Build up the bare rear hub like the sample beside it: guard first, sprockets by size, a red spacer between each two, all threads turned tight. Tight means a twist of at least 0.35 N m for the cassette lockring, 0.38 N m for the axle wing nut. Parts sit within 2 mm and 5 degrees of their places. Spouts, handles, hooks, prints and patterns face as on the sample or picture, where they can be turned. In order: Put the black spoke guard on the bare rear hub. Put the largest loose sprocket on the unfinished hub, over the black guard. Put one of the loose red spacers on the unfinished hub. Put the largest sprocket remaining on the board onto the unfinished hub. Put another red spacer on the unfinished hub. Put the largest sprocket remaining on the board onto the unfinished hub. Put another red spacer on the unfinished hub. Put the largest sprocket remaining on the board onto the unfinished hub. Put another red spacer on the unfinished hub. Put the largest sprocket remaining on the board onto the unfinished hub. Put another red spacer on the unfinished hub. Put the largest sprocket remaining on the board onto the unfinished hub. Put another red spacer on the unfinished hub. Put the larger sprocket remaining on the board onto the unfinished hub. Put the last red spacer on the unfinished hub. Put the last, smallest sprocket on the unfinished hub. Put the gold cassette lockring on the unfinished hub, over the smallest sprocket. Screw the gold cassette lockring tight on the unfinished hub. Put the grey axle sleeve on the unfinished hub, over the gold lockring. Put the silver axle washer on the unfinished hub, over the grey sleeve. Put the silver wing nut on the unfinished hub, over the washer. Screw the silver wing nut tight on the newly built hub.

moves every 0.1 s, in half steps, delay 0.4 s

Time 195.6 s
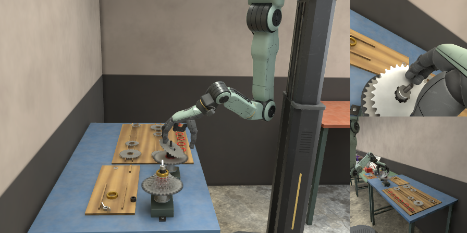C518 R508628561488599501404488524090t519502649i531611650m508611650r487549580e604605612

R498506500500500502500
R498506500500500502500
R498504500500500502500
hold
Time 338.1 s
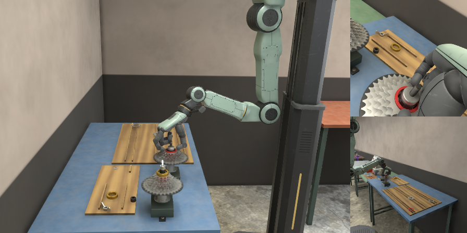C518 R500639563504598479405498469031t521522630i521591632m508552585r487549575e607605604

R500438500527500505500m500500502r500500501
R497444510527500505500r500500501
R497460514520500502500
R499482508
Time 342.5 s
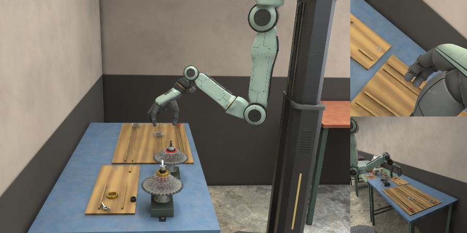C518 R492626620499600498401499488069t519514649i531602650m508602650r487548579e594606601

R484536602502514500500
R484538600502514500500
R484542598502512500500
R484548596502512502500
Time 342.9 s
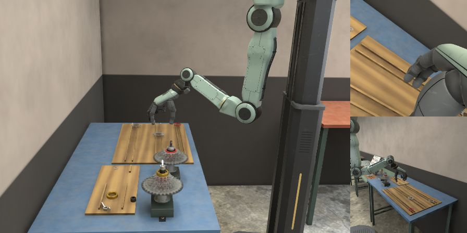C518 R488634647499600498400499500071t519512649i531601650m508602650r487548580e585606607

R483552594502512502500
R486556582502510500500
R489558567502506500500
R493554545502504500500
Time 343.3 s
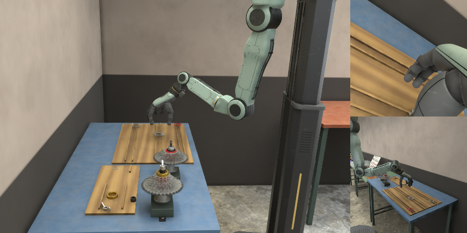C518 R485642666499600498400499509071t519511649i531601650m508602650r487548580e579605613

R494544525
R497526508
hold
hold
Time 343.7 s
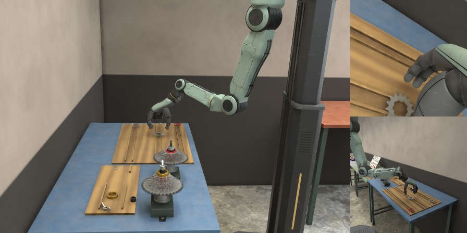C518 R482656684499600497401500515071t519511649i531601650m508602650r487548580e572602623

hold
R498512500
R498524500
R498526498
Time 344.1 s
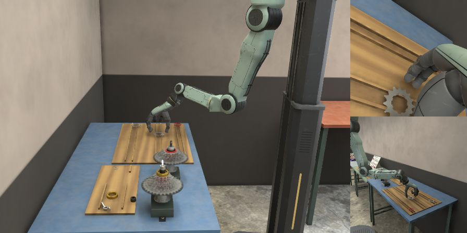C518 R482659686499600498401499516071t519511649i531601650m508602650r487548580e572602624

R500520500
R500510500
R500502500
hold
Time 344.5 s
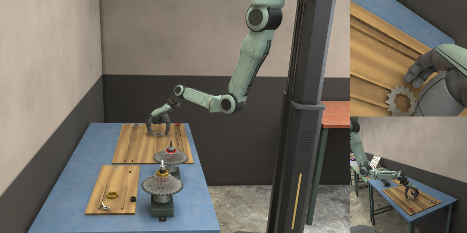C518 R482662686499600498401499515071t519511649i531601650m508602650r487548580e572602624

hold
Rt500504500i500497500m500497500
Rt500507500i500493500m500493500
Rt500511500i500490500m500490500
Rt500512500i500489500m500488500
Rt500511500i500495500m500495500
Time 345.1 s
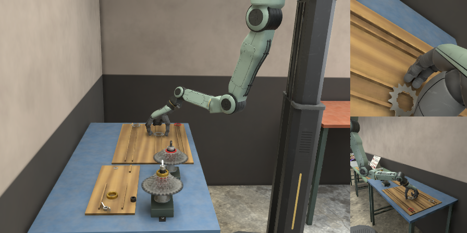C518 R482664685499600498401499515071t519511649i531601650m508601650r487548580e572602624

Rt500501500i500499500m500501500
Rt500503499i499499499m500499499r500500498
Rr500500496
Rt500505500i500497500m500497500
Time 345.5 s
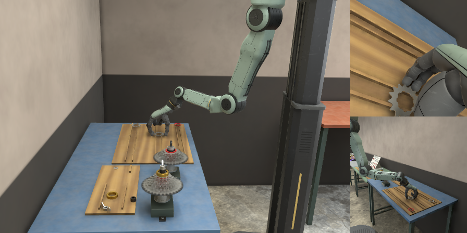C518 R482664685499600498401500515057t519516649i531592650m508592650r487548580e572602624

Ri500497500r500500496
hold
R500498500
R500494500r500501498
R500490500
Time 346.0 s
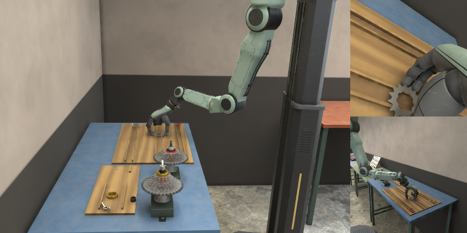C518 R482664685499600498401500515058t519515649i531592650m508592650r487549576e571602624

R500488500
R500486500
R500490500
R500496500
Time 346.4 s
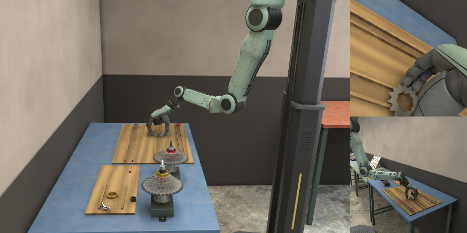C518 R482663685499600498401499515057t519515649i531592650m508592650r487549573e572602624

hold
hold
R501478492
R502458480
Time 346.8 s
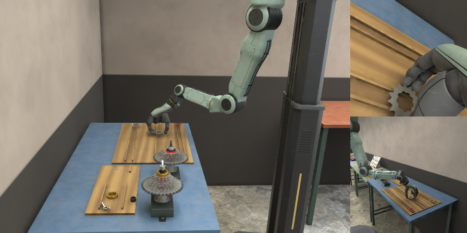C518 R482661685499600498401499515057t519515649i531592650m508592650r487550573e572602624

R506448461500498500500
R510442441
R510442423500498498500
R513446414500496498500
R513450408
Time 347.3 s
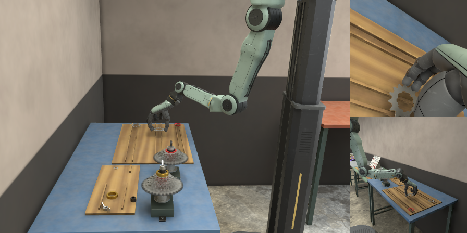C518 R482655682499600498401499515057t519515649i531592650m508592650r487550573e573602622

R513454406
R514458404500496500500
R514462402
R514464400498496498500
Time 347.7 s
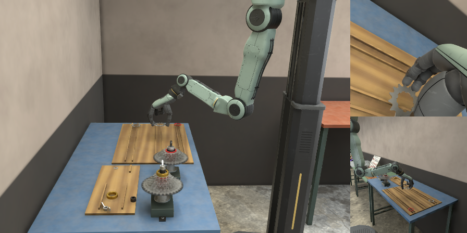C518 R485642665499600499401499513057t519515649i531592650m508592650r487550573e579605614

R514466400498496498500
R514470402498496498500
R514472400498496498500
R514472400500496500500
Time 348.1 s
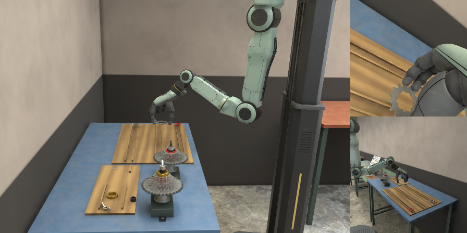C518 R488633644499600500401499512057t519515649i531592650m508592650r487550573e587606605

R514476398500496500500
R514480400
R514480402498496500500
R514484404
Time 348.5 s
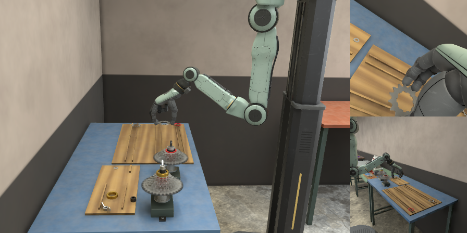C518 R491626622500600500400500509057t519515649i531592650m508592650r487550573e595606601

R513488406498496498500
R513492406
R513494406
R513498408498498500500
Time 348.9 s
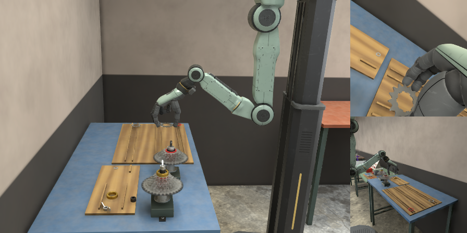C518 R495621599500600501400499507057t519515649i531592650m508592650r487550573e600606601

R513504410
R510512425500498498500
R507522447
R505528469498498500500
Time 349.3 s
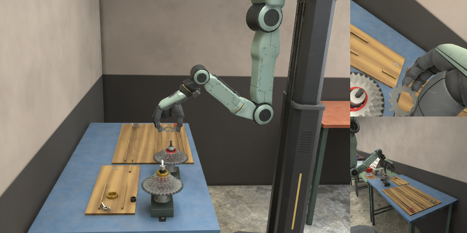C518 R498619578500600501400500505057t519515649i531592650m508592650r487550573e599606603

R503530490
R500530500
R500530502
R500524500
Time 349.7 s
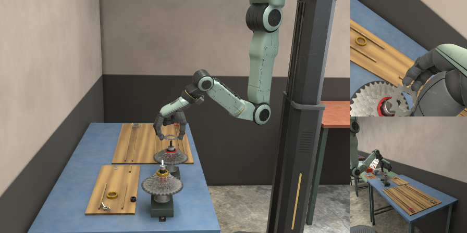C518 R500623563500600501400500504057t519515649i531592650m508592650r487550573e595606603

hold
hold
hold
R500506500t501505499
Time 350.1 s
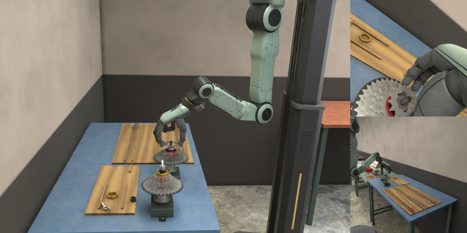C518 R500630563500600501400500504057t519515649i531592650m508592650r487550573e598606605

R500514500
R500514500
R500510500
R500508502
R500508502
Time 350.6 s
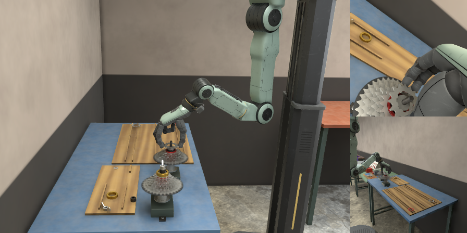C518 R500631563500600500400500504057t519516649i531592650m508592650r487550573e599606606

R500506500
hold
hold
hold
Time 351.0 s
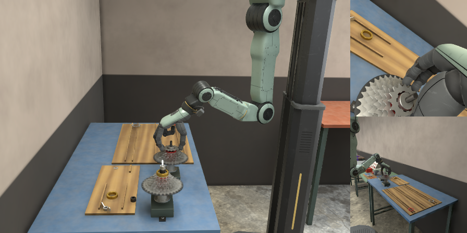C518 R500633563500600501400500504057t520516648i531592650m508592650r487550573e600606606

Rt500502500i500499500m500499500
Rt500501500i500499500m500499500
Rt500499500i500501500m500501500
hold
Rt500499500i500502500m500502500
Rt500498500m500502500
Rt500495500i500506500m500506500r500500501
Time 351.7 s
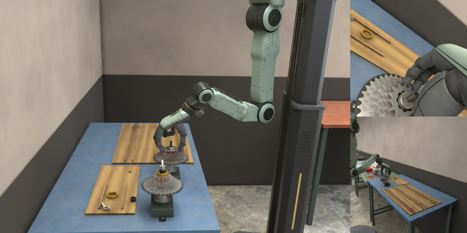C518 R500634563500600500400500504059t520515648i531592650m508593650r487550573e601606606

Ri500508500m500507500r500499504
Rt500498500i500506500r500499505
Rr500499505
Rt500501500
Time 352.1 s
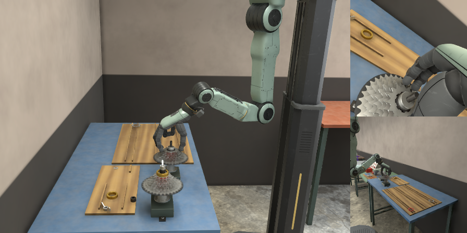C518 R500634563500600500400500504062t520513648i531594650m508595650r487550573e601606606

Rr500500502
R500492500
R500480500
R500466500
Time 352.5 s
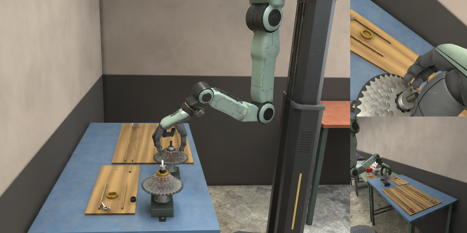C518 R500634563500600500400500504071t519510648i531601650m508601650r487548579e601606606

R500454500
R501452506
R500458518
R500470518
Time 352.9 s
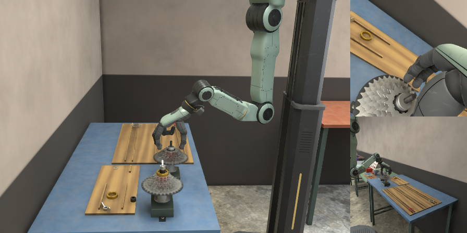C518 R500631563500600500400500504071t519511648i531601650m508601650r487548579e600606606

hold
R500498502
R500500500500500500500
R500500500
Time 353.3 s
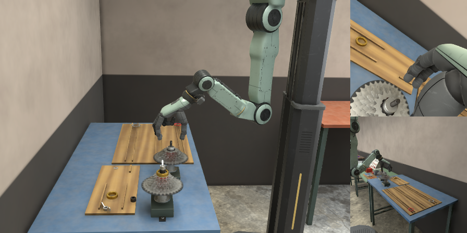C518 R500621566500600500400500504071t519511648i531601650m508601650r487548579e597606604

Rt500499500i499502500m500499499
Rt500494501i497508501m499486495
Rt500486501i493516501m498464477
Rt500480500i493520499m499457456
Rt500483498i492515497m500468452
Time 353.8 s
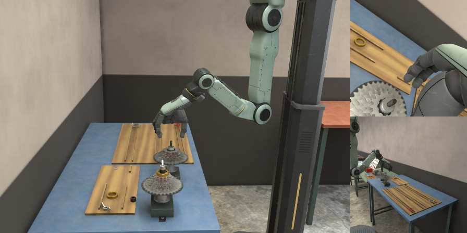C518 R500621566500600500400500504071t519511648i531601650m508601650r487548579e596606604

hold
Rm501496487
Rm501499493
Rm501501495
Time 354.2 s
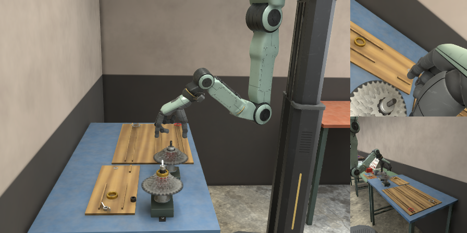C518 R500621566500600500400500504075t519497650i525618651m506565626r487548579e596606604

R501498512t500508501i500497501m500501496
R501494534498500500500t500511501i499494501
R502494560498502500500t500513501i500490501
R504498582498502500500t500511500i500490500
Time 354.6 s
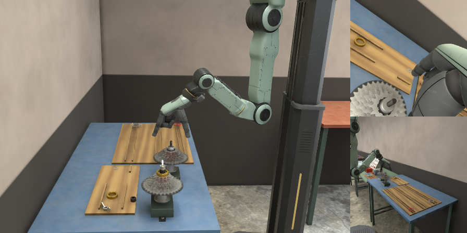C518 R500621566500600500400500504082t519487647i520625648m508552592r487548579e596606604

R505502590498502500500t500511500i500490500
R505504588498502500500t500510498i500490500
R504504582498502500500t500510493i500490500
R504506580498504500500t501511485i500489493
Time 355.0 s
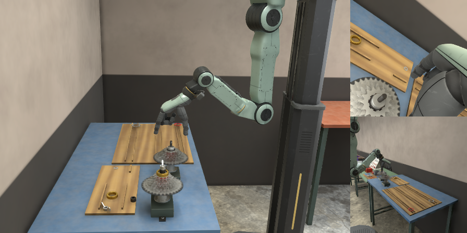C518 R500620576500600499400500504065t520500649i520616650m508553590r487548579e602606605

R506508580498504500500t502509484i501489488
R504510582t501505490i501492486
R505510584498502502500t501502496i501497492
R505510584498504502500t499501499i501498494
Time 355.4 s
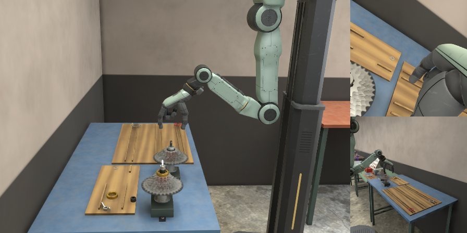C518 R501620593500600496400500505047t520512647i520605650m508553590r487548579e606605603

R505512584498504500500t500500499
R505514588498504498500
R504516594498504500500
R504516600498504500500
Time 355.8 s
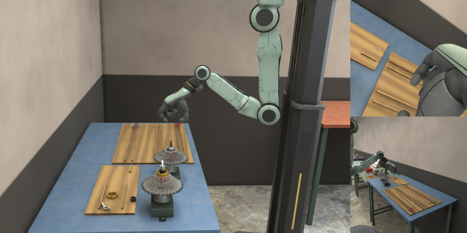C518 R502622611499600494400499507032t521521632i521592635m508553590r487548579e607605598

R506518602496504500500
R506520602496504500500
R507522604498504498500
R504522602498504498500
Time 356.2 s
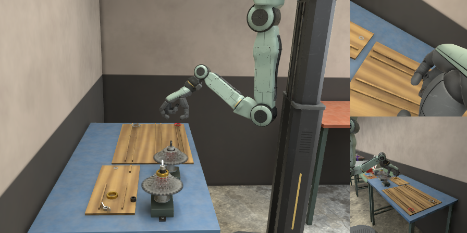C518 R503625631498600491401499510031t521522631i522591632m508553590r487548579e601606597

R504522602496504500500
R504524602496504500500
R506526602498504500500
R506528600498504500500
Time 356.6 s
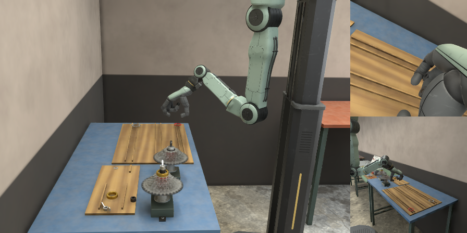C518 R505630654498599487401499513031t521522631i522591632m508553590r487548579e591606604

R506530600498504500500
R504530600498504500500
R504532598498504500500
R506536596500504500500
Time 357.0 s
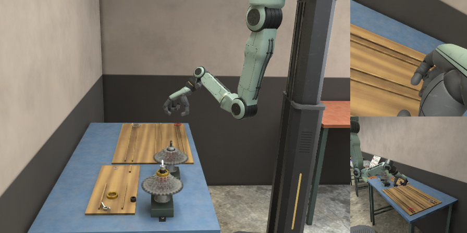C518 R506636677497599483401500515031t521522631i522591632m508553590r487548579e583605617

R505538590500504500500
R505538584
R504538576500502500500
R503540564500502500500
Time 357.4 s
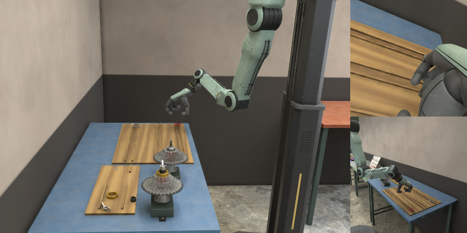C518 R507644702496598480402500518031t521522631i522591632m508553590r487548579e576599638

R502540556500502500500
R500540542
R501540528
R499528514
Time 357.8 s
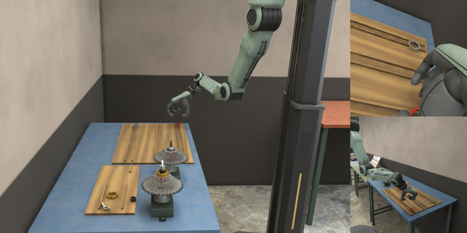C518 R509652720496597478402500520031t521521631i522591632m508553590r487548579e573590653

hold
hold
hold
R502514498
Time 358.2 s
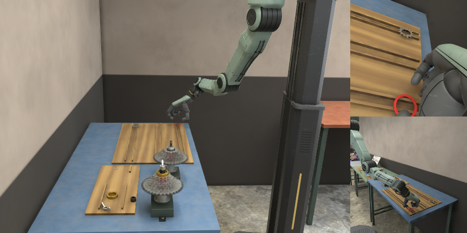C518 R509660728495597477402500520031t521521631i522591632m508553590r487548579e571584662

R502524500
R500526500
R500520500
R500512500
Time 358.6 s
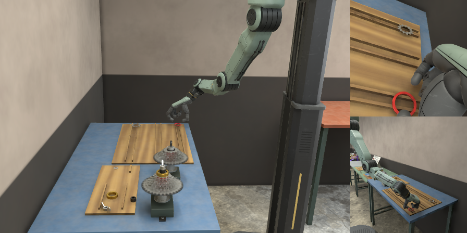C518 R509662728495597478402500520031t521521631i522591632m508553590r487548579e571583662

hold
hold
Rt500501498i500498498
Rt501505498i501495498
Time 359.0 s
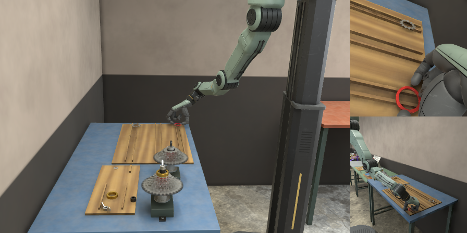C518 R509667728495597478402500520031t521521631i522591632m508553590r487548579e570582664

Rt501508499i501492499
Rt501509500i501496500
Rt500506500i500495500
Rt499497500i500498499m500500499
Rt500498499i501496498m500499496r500500497
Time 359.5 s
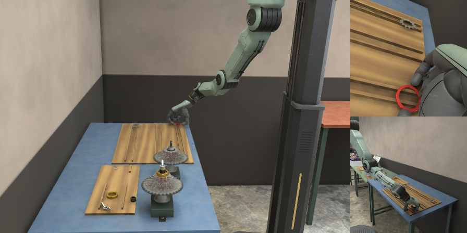C518 R509667729495597478402500520029t521523629i522589631m508553590r487548579e570582665

Rr500500496
Rt501503498i501496499m500500496
R500496500m500500496r500500497
R500492500i500496500m500500496r500500497
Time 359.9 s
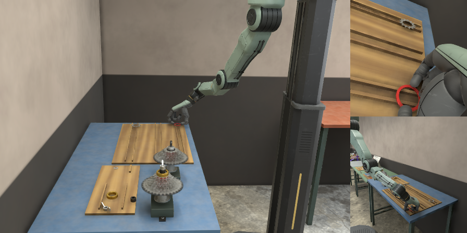C518 R509667729495597478402500520022t522528630i522585631m508553590r487548579e570582665

R500486500t500502499m500500496r500500497
R500480498m500500496r500500497
R500486500t499500500i500496499m500501498r500501498
Rm500501500
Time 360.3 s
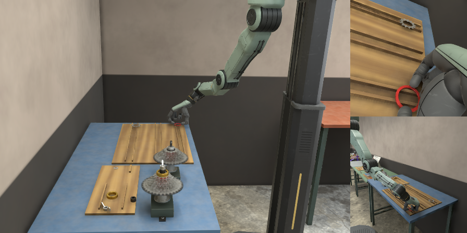C518 R509667729495597478402500520022t523527629i523584630m508552584r487548575e570582664

R500500500m500500502r500501501
hold
R500496498
R499480490
